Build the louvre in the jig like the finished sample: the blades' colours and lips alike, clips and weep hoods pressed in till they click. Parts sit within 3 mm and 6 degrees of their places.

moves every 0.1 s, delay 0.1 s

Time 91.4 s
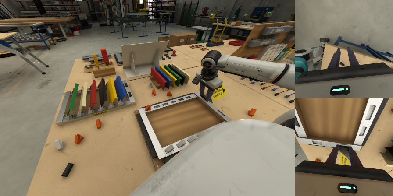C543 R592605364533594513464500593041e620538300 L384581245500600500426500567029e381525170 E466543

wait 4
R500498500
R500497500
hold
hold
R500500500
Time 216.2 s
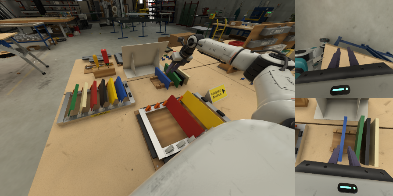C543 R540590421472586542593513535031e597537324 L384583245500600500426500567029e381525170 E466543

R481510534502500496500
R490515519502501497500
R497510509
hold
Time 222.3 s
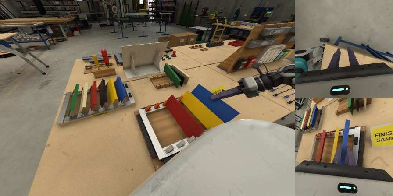C543 R592595350436572526576557531017e631548257 L384583245500600500426500567029e381525170 E466543

R496506499
R496505498
R497504499
R498503501
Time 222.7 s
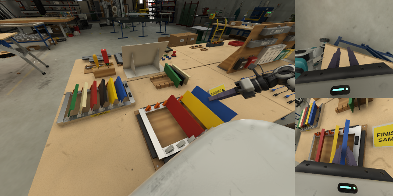C543 R590597350436573525576556532017e631549258 L384583245500600500426500567029e381525170 E466543

R498502501
R498503500501501500500
R497505499502502500500
R497507498
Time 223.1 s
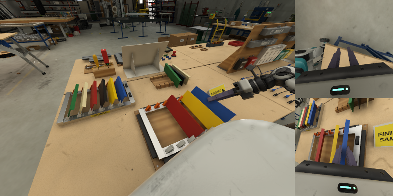C543 R589598350436573526577556531017e631549258 L384583245500600500426500567029e381525170 E466543

R496507498502501501500
R496508498
R497507498
R498504499
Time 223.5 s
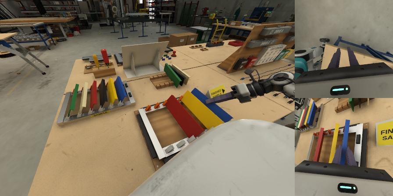C543 R587601349436571528576557531017e631550255 L384583245500600500426500567029e381525170 E466543

hold
hold
R500502500500500499514
hold
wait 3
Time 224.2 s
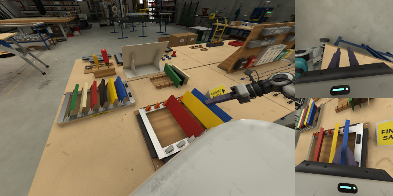C543 R587602349436571528577556531021e631550255 L384583245500600500426500567029e381525170 E466543

hold
hold
hold
R506490502
R513480505
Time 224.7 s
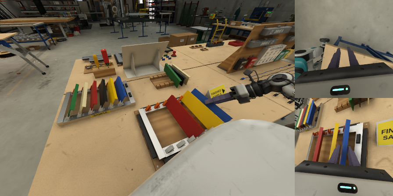C543 R587602349436572528577556531031e631550255 L384583245500600500426500567029e381525170 E466543

R517474507e501496508
R518470507500499498500e501495510
R512461508500496492500e502485517
R501457507500493486500e502477522
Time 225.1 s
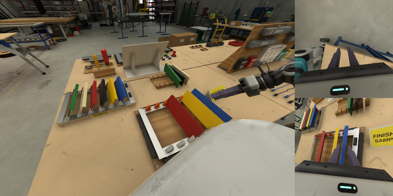C543 R594591351437572528577555531031e631548258 L384583245500600500426500567029e381525170 E466543

R476471503499492483500e501478521
R454488497498491482500e499484524
R445498494498490482500
R444501493498490483500
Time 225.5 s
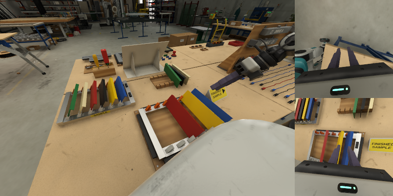C543 R585578352453586521584536540031e631539268 L384583245500600500426500567029e381525170 E466543

R443503492497490483500
R443502492496489483500
R444502492495489484500
R444502492495489485500
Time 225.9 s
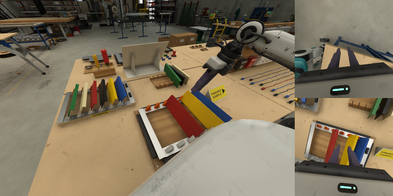C543 R560579349476596511584515553031e626535289 L384583245500600500426500567029e381525170 E466543

R444502492495490486500
R447503492495491487500e444504559 Le500500501
R458506494496494492500
R471508496499497497500
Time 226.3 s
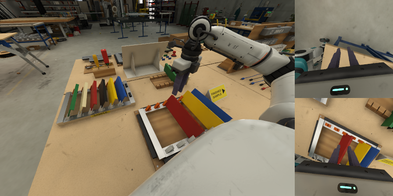C543 R536580345497600501577501564031e604537318 L384583245500600500426500567029e381525170 E466543

R486507497
hold
hold
hold
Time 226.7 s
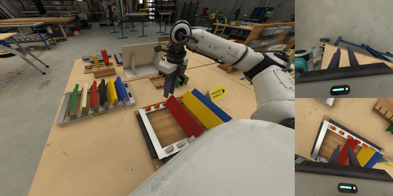C543 R528583344500600501575499566031e597537324 L384583245500600500426500567029e381525170 E466543

B500500502
B499500507
R499500500 B497500514
B495500521
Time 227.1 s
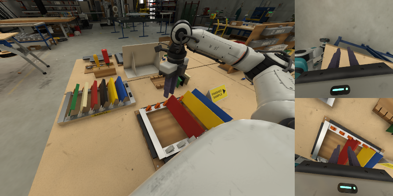C543 R528583344500600501575500566031e597537323 L384583245500600500426500567029e381525170 E466543

L500500499 B494500529
B493500536
R499500500 B492500542
L500500499 B491499548
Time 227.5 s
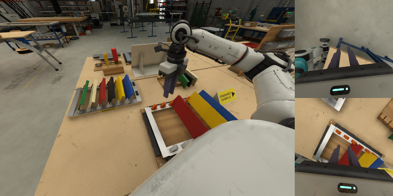C543 R528583344500600500575500566031e597537324 L384583245500600500426500567029e381525170 E466543

B490499554
B489499560
B488500565
R499500500 B487499569
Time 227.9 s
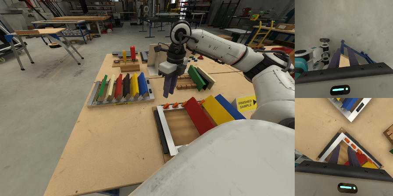C543 R528583344500600500575500566031e597537324 L384583244500600500426500567029e381525170 E466543

B486499573
B485499576
L500500499 B485499579
B484499581
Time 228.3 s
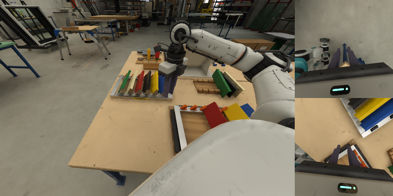C543 R528583344500600500575500566031e597537324 L384583244500600500426500567029e381525170 E466543

B484499582
R500500500500500500500 B484499582
B484499582
B485499582
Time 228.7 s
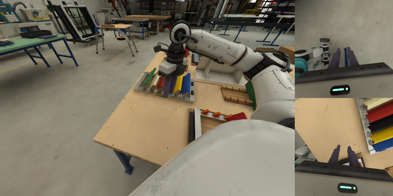C543 R528583344500600500575500566031e597537324 L384583244500600500426500567029e381525170 E466543

B485498581
B485498578
B485499575
B486500572
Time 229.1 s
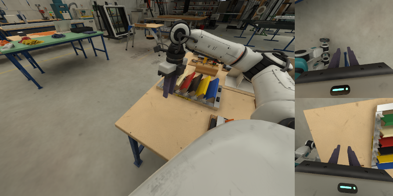C543 R528583344500600500575500566031e596537324 L384583244500600500426500567029e381525170 E466543

B487499569
B488499564
R501500500 B489499559
L500500501 B490500554
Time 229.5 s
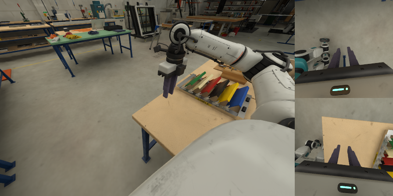C543 R528583344500600500575500566031e596537324 L384583244500600500426500567029e381525170 E466543

B491500548
B492500541
R501500501 B493500534
B495500528
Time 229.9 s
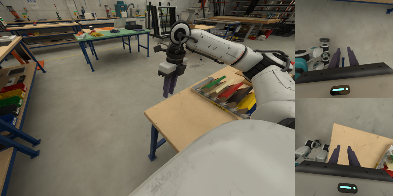C543 R528583344500600500575500566031e597537324 L384583245500600500426500567029e381525170 E466543

R501500500 L500500501 B496500521
B497500513
R501500500 L501500501 B499500506
hold
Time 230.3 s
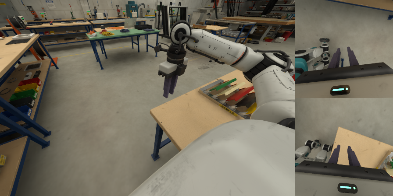C543 R528583344500600500575500566031e597537324 L384583245500600500426500567029e381525170 E466543

L500500501
hold
hold
hold
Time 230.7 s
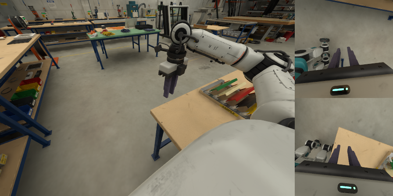C543 R528583344500600500575500566031e597537324 L384583245500600500426500567029e381525170 E466543

hold
B499500500
B493500498
B484500496
B475500494
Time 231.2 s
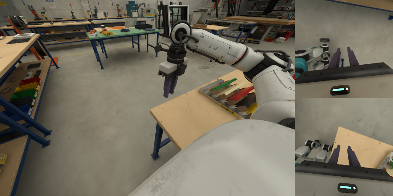C543 R528583344500600500575500566031e597537324 L384583245500600500426500567029e381525170 E466543

B466500493
B458500491
B452501489
B446501487
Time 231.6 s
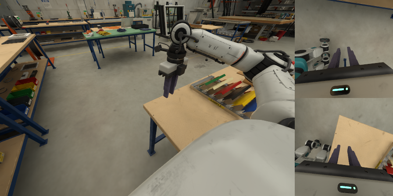C543 R528583344500600500575500566031e595537326 L384583245500600500426500567029e380525172 E466543

B440501486
B436501485
B433501484
B432501484
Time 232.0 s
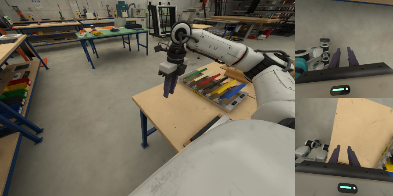C543 R528583344500600500575500566031e594537327 L384583245500600500426500567029e379525173 E466543

B432501484
B433501484
B435501485
B438501486
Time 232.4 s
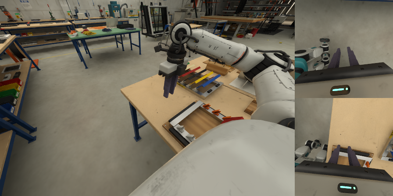C543 R528583344500600500575500566031e594537327 L384583245500600500426500567029e379525173 E466543

B442500487
B448500488
B455501489
B463501491
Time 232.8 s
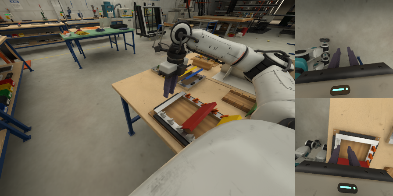C543 R528582344500600500575500566031e595537326 L384583245500600500426500567029e380525172 E466543

B471500493
B479500495
B488500497
B494500498
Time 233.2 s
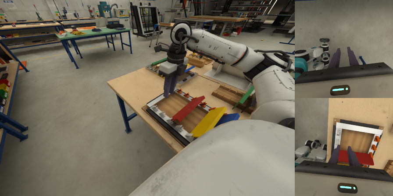C543 R528582344500600501575500566031e596537325 L384583245500600500426500567029e380525171 E466543

B489500496
B476500490
B461500483
B450501478
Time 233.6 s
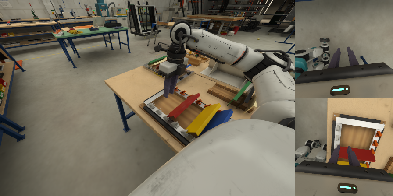C543 R528583344500600500575500566031e595537326 L384583245501600500426501567029e381525171 E466543

B443501476
L500500500 B440501475
B442501475
R501500500 B448502477
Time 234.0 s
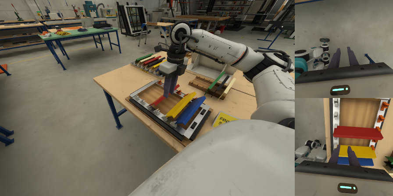C543 R528583344500600500575500566031e594537327 L384583245500600500426500567029e380525172 E466543

B457501481
R498500501 B469501486
B483500492
L499501501
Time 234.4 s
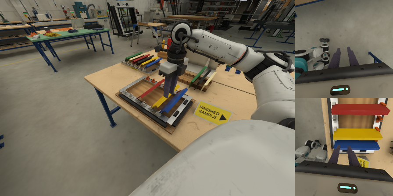C543 R528582345500600501575500566031e596537325 L384583245500600500426500567029e380525171 E466543

hold
hold
hold
R501500499
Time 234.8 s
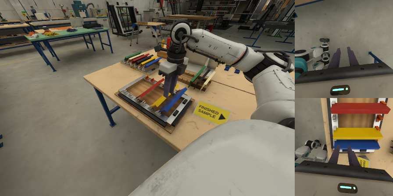C543 R528582344500600500575500566031e597537324 L384583245500600500426500567029e381525170 E466543

hold
hold
hold
R509495510501502500500
R520491522502504499500
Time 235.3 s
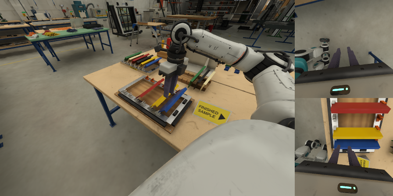C543 R528582344500600500575500566031e597537324 L384583245500600500426500567029e381525170 E466543

R531492533504511497500
R539496541506518495500
R542498546509522495500
R544499547511525495500
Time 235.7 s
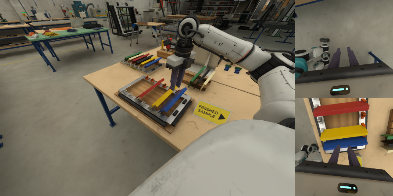C543 R541579358504600505585494553031e601537321 L384583245500600500426500567029e381525170 E466543

R544500547512526495500
R543500547513525496500
R543499547514525497500
R544499547515525498500
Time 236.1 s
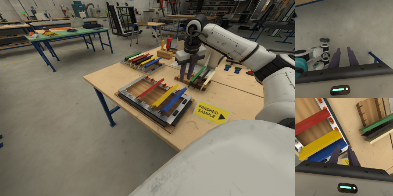C543 R559579378515597518597482516031e603537319 L384583245500600500426500567029e381525170 E466543

R543499547516525498500
R543499547516524499500
R542498547517523500500e497499503
R542498548518523501500e496499504
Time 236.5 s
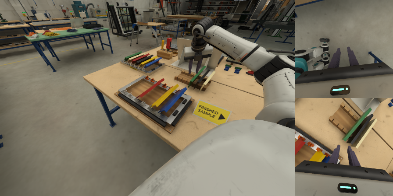C543 R578579399526592531595481475031e603538319 L384583245500600500426500567029e381525170 E466543

R543500547519523502500e495501505
R541504546518521502500e492503506
R536515541515516502500
R529526535512512502500
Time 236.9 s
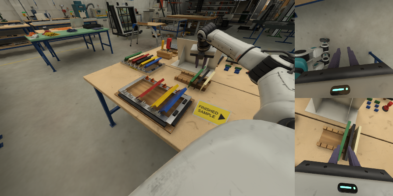C543 R597580419536584542581495442031e600538322 L384583245500600500426500567029e381525170 E466543

R517529522508507501500
R506524511
R501513504
R500505501
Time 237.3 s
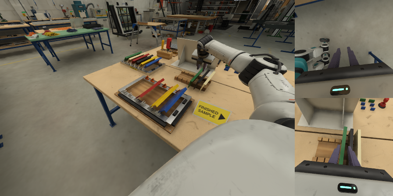C543 R606590429539579546573503432031e596541324 L384583245500600500426500567029e381525170 E466543

hold
hold
hold
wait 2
R500512503
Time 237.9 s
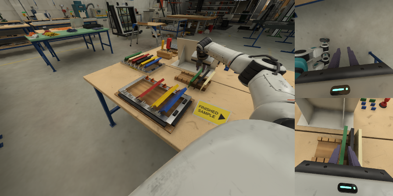C543 R606592429539579547574503433031e596542324 L384583245500600500426500567029e381525170 E466543

R500524505
R500526505
R501522503
R500512501
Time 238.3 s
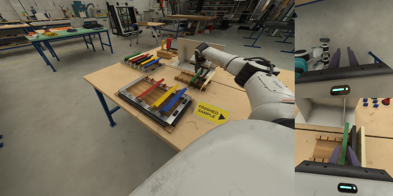C543 R606600431539579547574503432031e594544325 L384583245500600500426500567029e381525170 E466543

R500504500
hold
R500500500500500500469
hold
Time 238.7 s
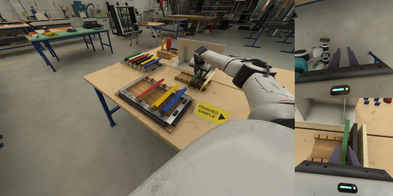C543 R606603431539579547574503432031e593545326 L384583245500600500426500567029e381525170 E466543

hold
hold
hold
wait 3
R499488498
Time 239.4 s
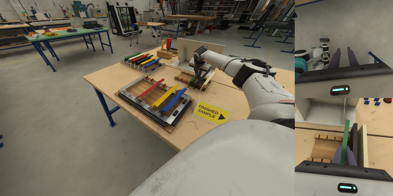C543 R606603431539579547574503432017e593545326 L384583245500600500426500567029e381525170 E466543

R499476497
R498469496
R497468496
R492463494501500500500
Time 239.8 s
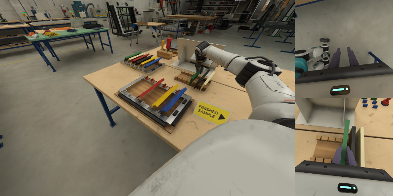C543 R605595430539579547574503433017e595543325 L384583245500600500426500567029e381525170 E466543

R484460491501500502500
R469466486502500504500
R454476482504499506500
R444488480504499507500
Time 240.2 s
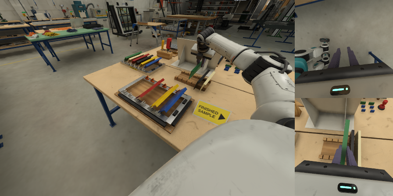C543 R598579426537579549574507433017e598539323 L384583245500600500426500567029e381525170 E466543

R441496480504499508500
R439501480504498509500
R439502480504498509500e498500502
R439501480504498509500e495499504
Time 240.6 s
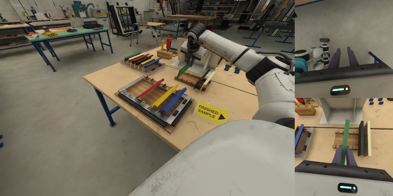C543 R573576417527579555574520435017e600539322 L384583245500600500426500567029e381525170 E466543

R439500480504498509500
R439501479504499509500
R439500480504499509500
R440500480504498509500
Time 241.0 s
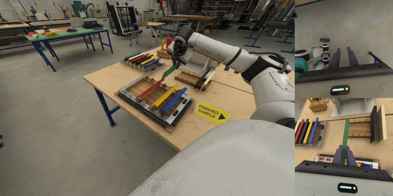C543 R546575408515578561571534439017e596540324 L384583245500600500426500567029e381525170 E466543

R441500480504498509500
R441501481504498509500
R441504483505498508500e473503512
R443513489505499508500e471507511
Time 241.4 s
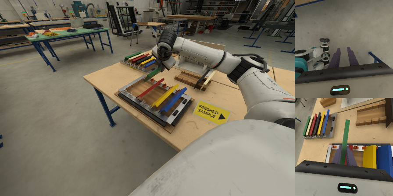C543 R520575399503575566567547443017e586542329 L384583245500600500426500567029e381525170 E466543

R446522497504499507500
R458531505502499505500
R470532510501499503500
R482527511
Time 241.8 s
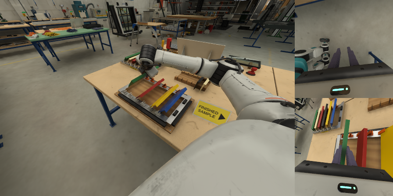C543 R498585397496571570563556446017e573547334 L384583245500600500426500567029e381525170 E466543

R489519509
R496510505
hold
R501499500
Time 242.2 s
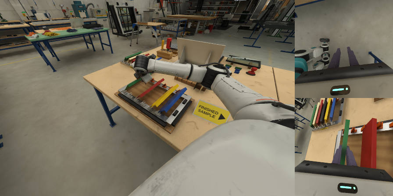C543 R492594401495571570563557447017e568551334 L384583245500600500426500567029e381525170 E466543

hold
hold
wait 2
R499501501500498501500
R498503502499497503500
